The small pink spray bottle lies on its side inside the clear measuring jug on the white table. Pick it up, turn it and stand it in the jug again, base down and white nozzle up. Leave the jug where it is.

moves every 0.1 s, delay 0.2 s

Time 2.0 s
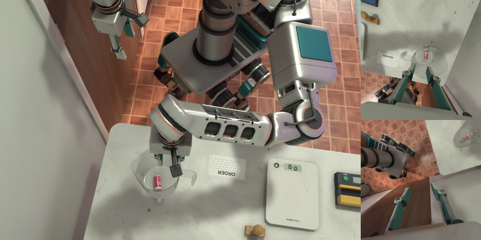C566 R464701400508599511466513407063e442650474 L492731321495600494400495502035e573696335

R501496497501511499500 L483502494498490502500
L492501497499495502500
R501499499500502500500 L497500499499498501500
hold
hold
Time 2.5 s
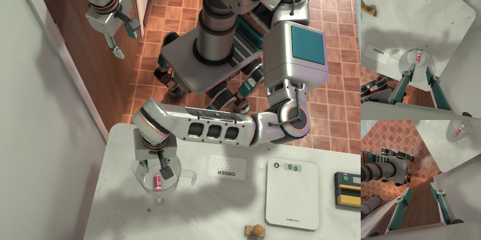C566 R464700399512599511452515414059e443651473 L484732319493599491401492488035e567696336

hold
R501499499501505499497 L500515499
R502498498501511497495 L500530498
R503496496502517496500 L500549497501500500500
R504495494502520495500 L499558497
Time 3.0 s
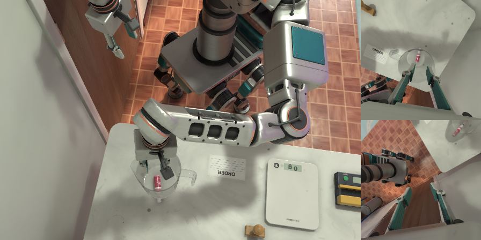C566 R464699399513599511448516416058e443651473 L484736318493599491401492488035e567699336

R505493493502522494500 L499563498e504538508
R505492492501522494495 L500564499
R504492492501522494500 L500563499
R503491491501522494500 L500559500
R503491491501521494500 L500551500
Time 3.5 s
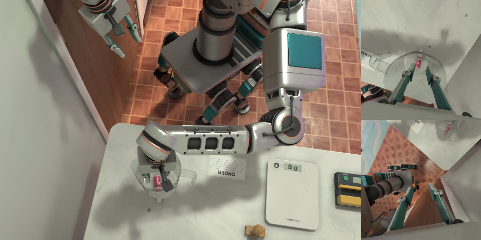C566 R466696395524597507426523437049e442653472 L484763317494599492401493487035e569714339

R503491491501520494496 L500541500
R503493493501516495500 L501530500
R502495494500512496500 L501522500
R501497497 L500512500
R500499499500503499500
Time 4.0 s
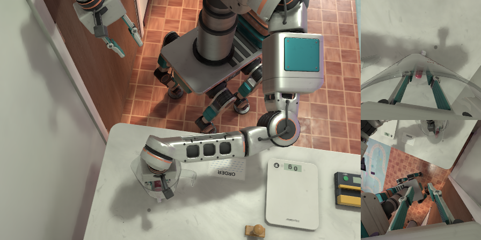C566 R467693392533594501414531460045e441655472 L484780317493599492401492488035e570722342

hold
hold
L500500501500500500480
hold
hold
hold
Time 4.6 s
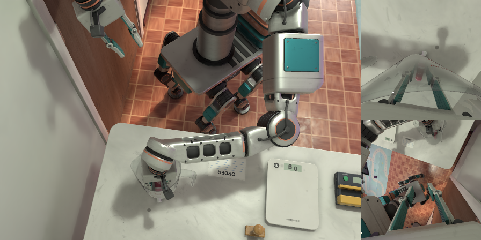C566 R467692392534594500413532462045e441655473 L484781317493599492401492487035e570723343

hold
hold
L500498499
L500489499
L500477498
L500461497
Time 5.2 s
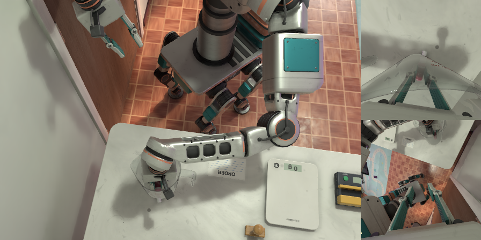C566 R467692392534594500413532462045e441655473 L484781317493599492401492487020e570722342

L500450496
L500442496
L499439496e492471492
L499437496e490470493
R500499500500501500500 L499437496
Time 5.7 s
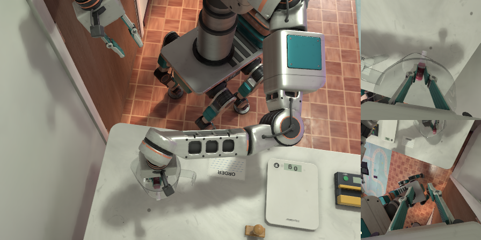C566 R467692392534594500413532462045e441655473 L484759316493599491401492487020e569712339

R500498498501506499500 L500437498501502501500
R500496496501512499500 L499437500502505504500
R500494493502517498500 L498439507503509509500
R500492492502520497500e497505500 L496444515505511513500e511484496
R500491489502522496500e498507499 L495452523505513515500e514493498
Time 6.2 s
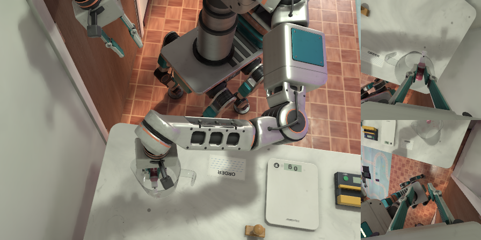C566 R467691391535594497409533473045e440655473 L483732316488599494401487492020e568698336

R500492488502523495500 L494459528506514515500e514499499
R500491486502522494500 L494467532506515515500
R501492486502522494500 L494472534506515515500
R501492484502522493500 L494477534506514516500
R500493483501522493500 L494481534507514516500
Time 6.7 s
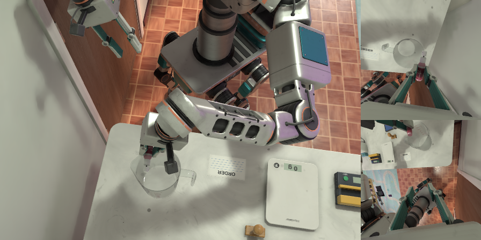C566 R467687385540591488409540505045e440658472 L481714328466594506407465511020e574697336

R500492483501521492500 L494484534507515516500
R500492483501521492500 L495486533506515516500e510521504
R500493483501521491500 L495489532506515516500
R501494483501522491500 L495490530506514516500
R502497484501522492500 L495492528506514516500
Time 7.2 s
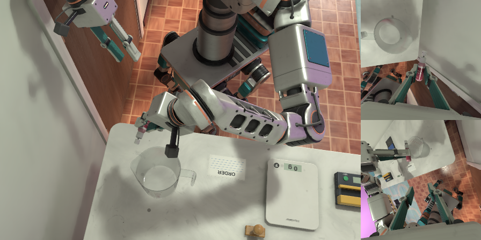C566 R467684378544587477421550535045e440660471 L479707343448582524422443526020e580704337

R504501484501521492500 L496493525506514516500
R510513483500516494500 L497495521506514515500
R515524482500511495500 L497496516506514514500
R517528484 L498497511505512513500
R514525487 L499498507504509510500
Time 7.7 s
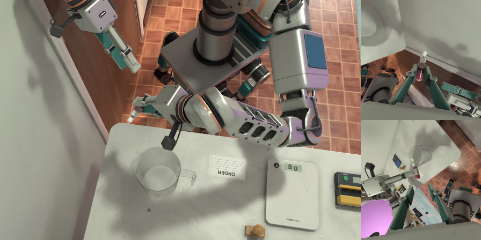C566 R470687371545582465439557555045e438667471 L477704353437565543444424534020e582715340

R509515493 L500498503502505506500
L500499502501503503500
R501502499
hold
hold
